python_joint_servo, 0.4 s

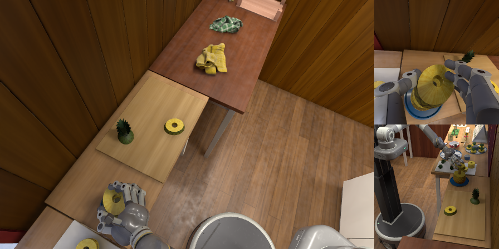R joints -93 84 -69 120 142 25 5, 651 232 199, 84 -9 -54, 5 -97 24, 56, tips 0 -49 176, 30 27 177, 0 30 177, -30 54 178. Torso joints 937. Camera 458 226 952, 23 -43 -87, -76 -64 12
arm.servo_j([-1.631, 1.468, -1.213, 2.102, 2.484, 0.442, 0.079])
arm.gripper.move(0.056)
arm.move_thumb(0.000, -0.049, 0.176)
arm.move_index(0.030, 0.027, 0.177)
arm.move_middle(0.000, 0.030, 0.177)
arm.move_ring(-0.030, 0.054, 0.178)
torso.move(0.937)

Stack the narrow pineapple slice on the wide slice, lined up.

arm.servo_j([-1.633, 1.510, -1.196, 2.085, 2.511, 0.444, 0.092])
arm.gripper.move(0.040)
arm.move_thumb(0.000, -0.036, 0.174)
arm.move_middle(0.000, 0.031, 0.177)
arm.move_ring(-0.030, 0.032, 0.176)
